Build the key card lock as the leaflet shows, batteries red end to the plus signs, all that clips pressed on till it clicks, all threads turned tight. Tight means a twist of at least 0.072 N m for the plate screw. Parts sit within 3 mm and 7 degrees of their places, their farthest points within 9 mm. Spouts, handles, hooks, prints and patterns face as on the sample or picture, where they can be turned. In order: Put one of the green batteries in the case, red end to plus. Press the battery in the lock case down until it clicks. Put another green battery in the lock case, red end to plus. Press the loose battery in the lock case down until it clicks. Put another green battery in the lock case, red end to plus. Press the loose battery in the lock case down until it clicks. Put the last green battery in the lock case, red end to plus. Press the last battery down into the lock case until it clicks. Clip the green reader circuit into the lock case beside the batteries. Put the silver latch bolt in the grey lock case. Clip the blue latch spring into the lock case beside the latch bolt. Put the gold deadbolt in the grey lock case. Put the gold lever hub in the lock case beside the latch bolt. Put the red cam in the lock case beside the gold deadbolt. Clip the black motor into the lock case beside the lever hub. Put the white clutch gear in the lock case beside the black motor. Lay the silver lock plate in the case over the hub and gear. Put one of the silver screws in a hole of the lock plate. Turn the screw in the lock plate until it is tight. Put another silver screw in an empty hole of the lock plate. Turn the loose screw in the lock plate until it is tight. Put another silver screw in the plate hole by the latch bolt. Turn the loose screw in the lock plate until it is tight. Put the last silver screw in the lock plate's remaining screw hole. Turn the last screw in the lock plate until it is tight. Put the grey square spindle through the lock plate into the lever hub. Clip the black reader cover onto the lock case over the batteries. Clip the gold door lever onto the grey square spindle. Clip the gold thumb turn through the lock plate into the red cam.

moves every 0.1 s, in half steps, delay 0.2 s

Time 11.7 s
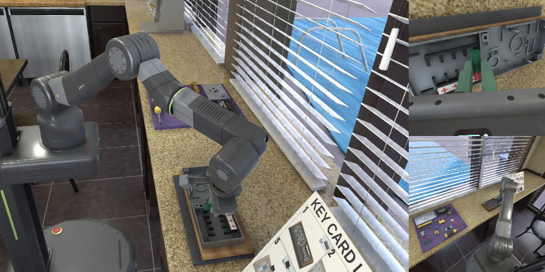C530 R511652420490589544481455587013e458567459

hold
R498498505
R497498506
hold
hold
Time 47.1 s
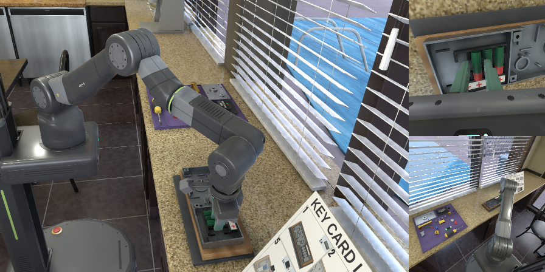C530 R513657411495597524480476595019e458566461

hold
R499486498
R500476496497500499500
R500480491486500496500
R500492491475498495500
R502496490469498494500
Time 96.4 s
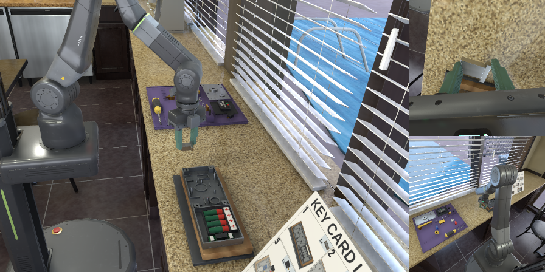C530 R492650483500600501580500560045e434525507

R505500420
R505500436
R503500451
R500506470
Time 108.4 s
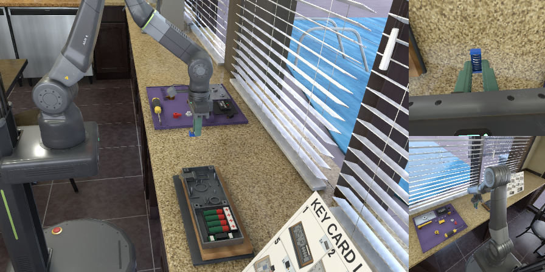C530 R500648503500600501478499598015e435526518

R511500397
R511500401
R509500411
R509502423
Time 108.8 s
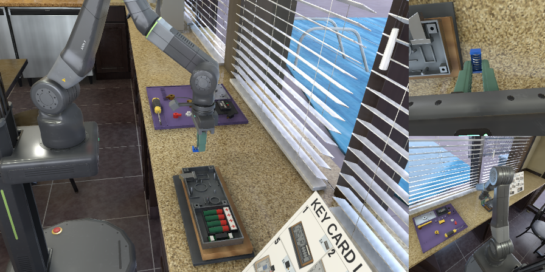C530 R504649477500600501478499598015e441530504

R506506440
R505510454
R500514475
R500514491
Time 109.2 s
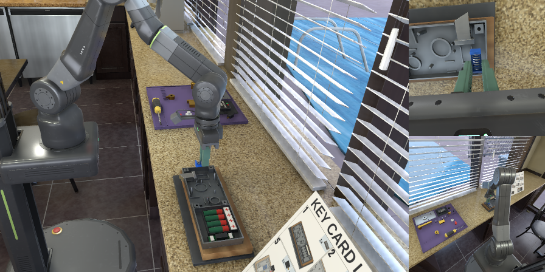C530 R506650461500600501478499598015e444533497

R497508499
R498502501
hold
hold
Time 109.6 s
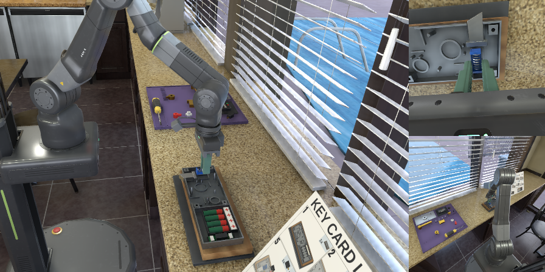C530 R506653459500600500478500598015e446535496

hold
R496498502
R496498505
R494498506
R496498505
hold
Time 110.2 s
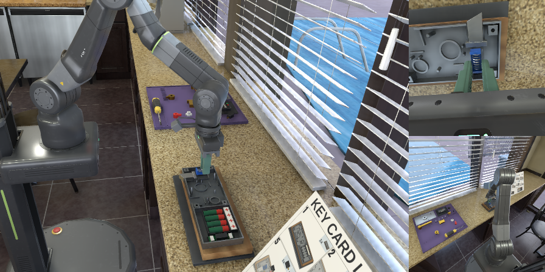C530 R506653459500600500478500598015e445534496

hold
R498504501
R498508501
R498512501
R496514502
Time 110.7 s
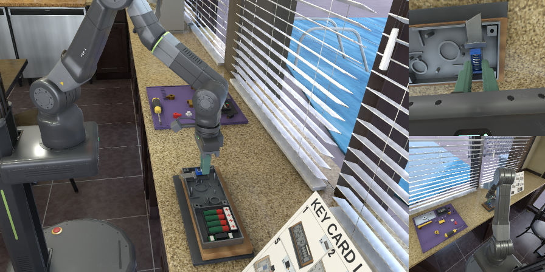C530 R506654459500600500478500598015e446535496

R497516504
R499514503
R498508501
hold
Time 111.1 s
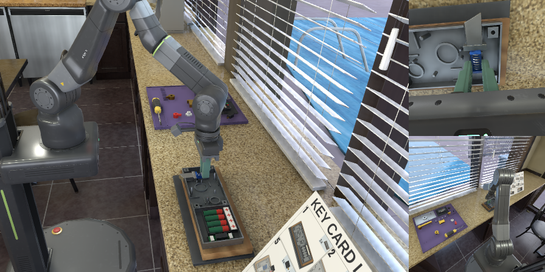C530 R506657459500600500478500598015e447536496

R496500502
hold
R496502502
R496508502
R496514502
R496520502
R496526502
R496528502
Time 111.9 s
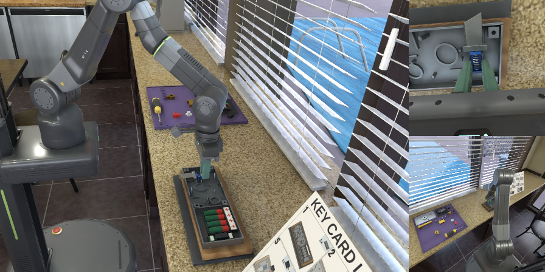C530 R506657459500600500478500598015e448537495

R496532502
R496534502
hold
hold
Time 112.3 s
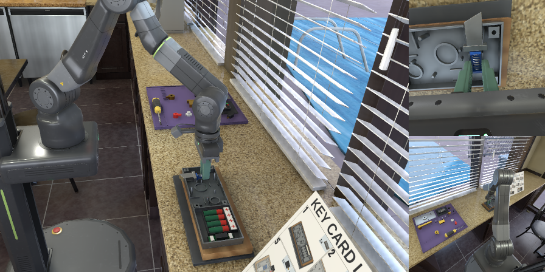C530 R506658459500600500478500598015e449537495

R496524502
R496516502
R496508502
R496502502
R496498502
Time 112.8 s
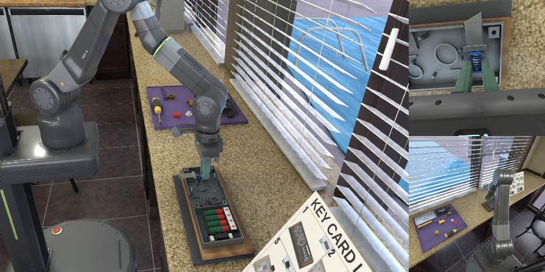C530 R506658459500600500478500598015e448537495

R496496502
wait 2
R496498502500500500510
R496500502500500500505
hold
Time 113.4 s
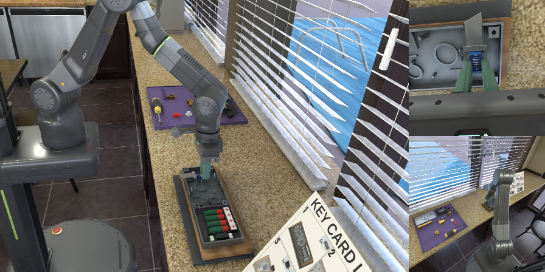C530 R506658459500600500478500598015e448536496

hold
hold
hold
hold
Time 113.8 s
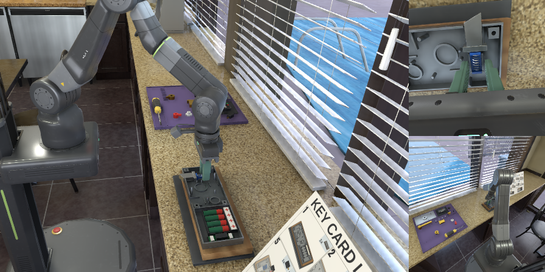C530 R506658459500600500478500598020e448536495

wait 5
R498478501
R498460501
R498468501
R498488501
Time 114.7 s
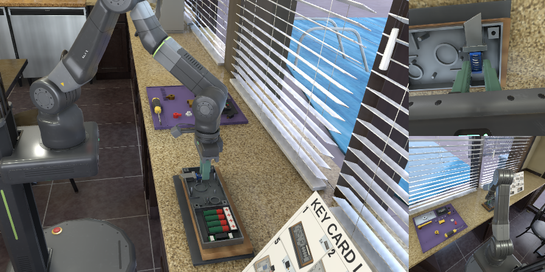C530 R506655459500600500478500598020e446535496

hold
hold
R495492521500500500540
R493486542
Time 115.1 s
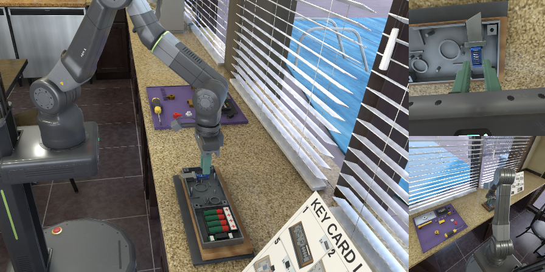C530 R506653459500600500478500598020e445534496

R491486568500502500500
R488492588
R487496602500502500500
R486498610
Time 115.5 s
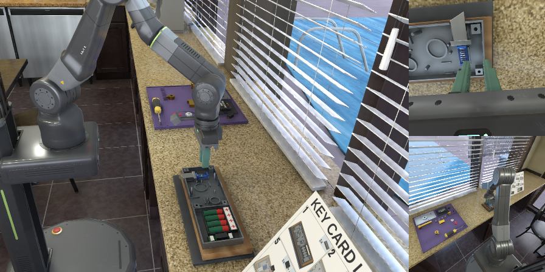C530 R505651470500600500479500598020e442531503

R485498612500502500500
R485498612
R485498612500502500500
R485498612502502499500
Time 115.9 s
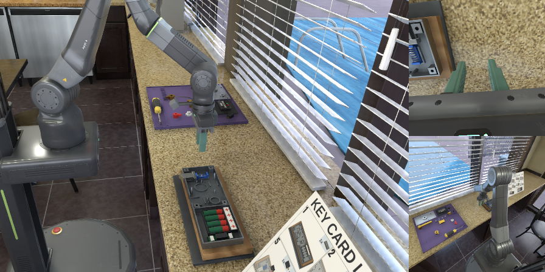C530 R502650493500600500480500598056e438527515

R485500612502502499500
R485500612
R487498611501502502500
R487498611
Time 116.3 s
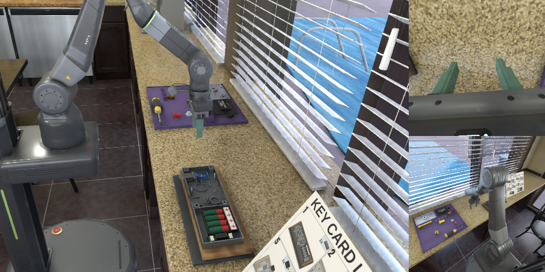C530 R499651518500600499482501598060e434526526

R487498611502502499500
R487498611502502499500
R487498611502502499500
R487500611
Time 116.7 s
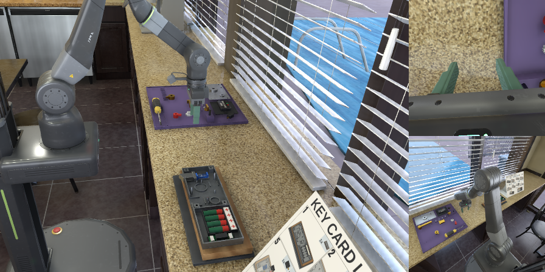C530 R497650542500600499483501599060e432526537

R484500610500502500500
R486498610
R487498607503502501500
R488500604503502501500
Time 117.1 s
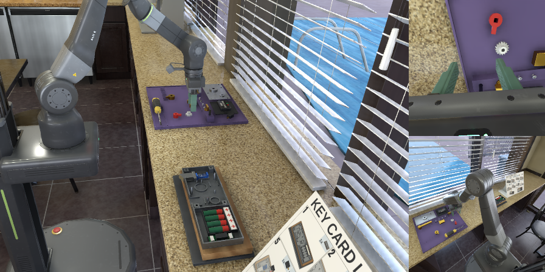C530 R494651563500600499484501599060e430527545

R488506592502502499500
R489510581502502499500
R490516562
R494522544
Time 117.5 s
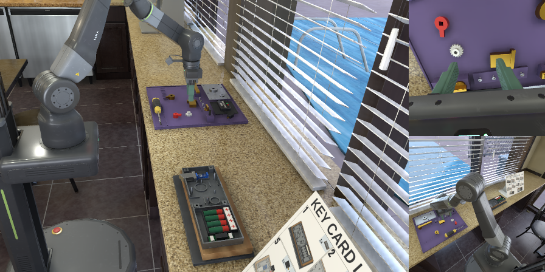C530 R491651588500600500486501599060e429532558

R497524524
R498520508
R497510499
hold
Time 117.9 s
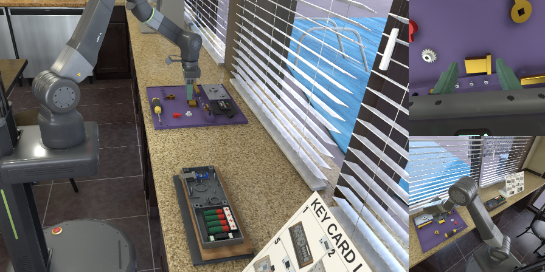C530 R490656597500600500487500599060e431535563

hold
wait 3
R498498496
R500498496
R500498496
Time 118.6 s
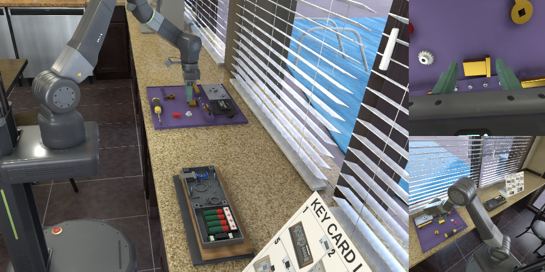C530 R490657597500600500486500599060e431535563

hold
hold
R499508498
R499518498
R499526498
